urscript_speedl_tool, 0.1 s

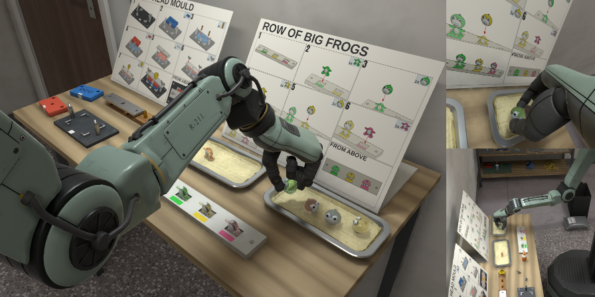R 115 500 588, 0 100 0, 100 0 5, 10, tips 20 36 148, 21 77 150, 8 53 77, -13 50 69. Camera 551, -2 57 82, 100 3 0

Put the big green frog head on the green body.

speedl(in_tool([0.020, -0.131, -0.122, -0.01, 0.02, -0.67]), a=5)
rq_move(255)
set_thumb([0.000, 0.000, 0.000])
set_index([0.000, 0.000, 0.000])
set_middle([0.000, 0.000, 0.000])
set_ring([0.000, 0.000, 0.000])
